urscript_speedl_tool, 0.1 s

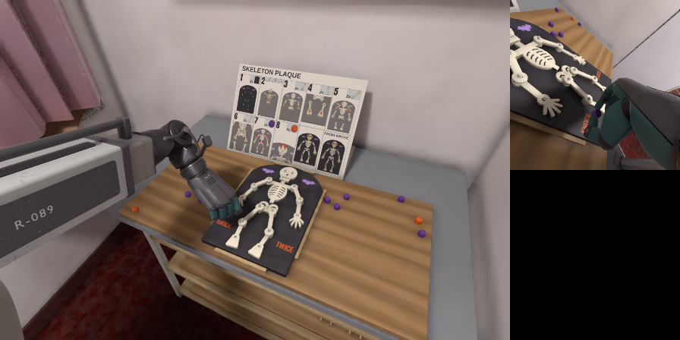R -110 554 468, -1 100 -1, 81 0 -58, 0, tips 18 33 104, 18 61 104, 7 35 82, -8 30 74, -17 32 66. Base. Camera 1382, -4 66 75, 100 6 0

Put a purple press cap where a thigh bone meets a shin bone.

speedl(in_tool([0.052, 0.108, 0.034, 0.00, 0.00, 0.00]), a=5)
rq_move(255)
set_thumb([0.000, 0.000, 0.000])
set_index([0.000, 0.000, 0.000])
set_middle([0.000, 0.000, 0.000])
set_ring([0.000, 0.000, 0.000])
set_little([0.000, 0.000, 0.000])
set_base([0.000, 0.000, 0.00])
